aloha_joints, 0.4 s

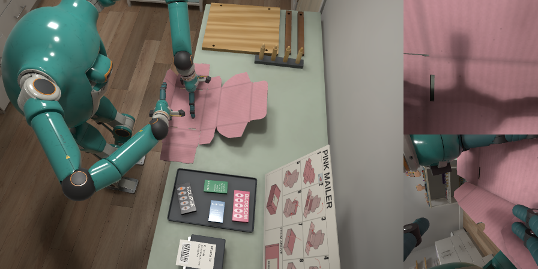R joints 74 70 -66 115 -46 38 -72, 403 -34 98, -13 88 -47, 10 -46 -88, 100, tips 0 -59 145, 12 58 147, -12 58 147. L joints 126 38 -120 100 -88 48 -4, 507 63 -2, 18 3 -98, 2 -100 -2, 126, tips 0 103 125, 12 -102 129, -12 -102 129. Torso joints 423. Base. Camera 692 -752 1095, -11 50 -86, 99 16 -3
[2.198, 0.668, -2.094, 1.738, -1.536, 0.845, -0.066, 1.00, 0.000, 0.103, 0.125, 0.012, -0.102, 0.129, -0.012, -0.102, 0.129, 1.299, 1.230, -1.149, 2.013, -0.797, 0.656, -1.258, 0.79, 0.000, -0.059, 0.145, 0.012, 0.058, 0.147, -0.012, 0.058, 0.147, 0.423, 0.000, 0.000, 0.000]

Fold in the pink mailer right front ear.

[2.184, 0.657, -2.103, 1.733, -1.549, 0.838, -0.066, 1.00, 0.000, 0.098, 0.129, 0.012, -0.102, 0.129, -0.012, -0.097, 0.132, 1.266, 1.275, -1.057, 1.815, -0.640, 0.926, -1.346, 0.79, 0.000, -0.059, 0.145, 0.012, 0.058, 0.147, -0.012, 0.058, 0.147, 0.422, 0.000, 0.000, 0.000]
